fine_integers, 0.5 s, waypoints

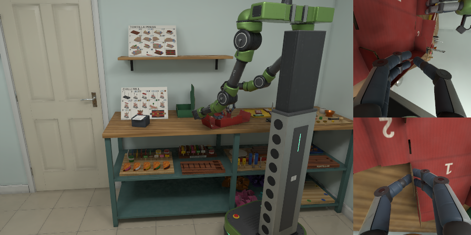R 615 -128 942, -7 10 -99, 3 99 10, 0, tips 0 -7 144, 12 7 147, -12 7 146. L 492 60 973, 1 -89 -46, -5 -46 89, 4, tips 0 11 146, 12 -10 146, -12 -10 147. Base. Camera -1032 1237 1542, 85 -43 -30, -45 -89 -1
61496,-12771,94242,-359,-30701,-1602,0,0,-670,14423,1151,689,14664,-1151,715,14607,49195,6004,97269,20494,-435,388,360,0,1094,14567,1151,-979,14626,-1152,-971,14665,0,0,0

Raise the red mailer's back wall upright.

60583,-12674,94404,-149,-33449,-1710,22,0,1912,12834,1151,-1607,13365,-1152,-1256,13544,48970,5896,96503,20216,-488,392,1839,0,1096,14509,1152,-981,14637,-1152,-3939,14972,-4,-9,-3
